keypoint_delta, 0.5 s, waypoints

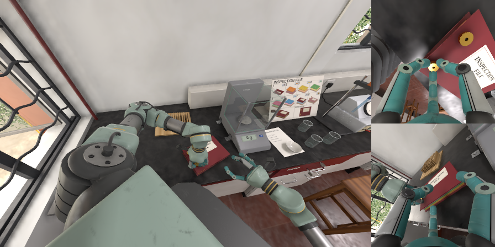R 236 548 300, -57 15 81, 24 97 -1, 69, tips 0 -8 147, 53 28 147, -51 30 147. L 55 606 305, 0 100 0, -25 0 97, 18, tips 0 17 148, 13 -7 148, -16 -9 147. Base. Head 43 45. Camera 1528, 0 71 70, 100 0 0

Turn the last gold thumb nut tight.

R500500500t500500500i500500500m500500500 L501500500526501475472501528t500482490i480510487m520511488 B500500500
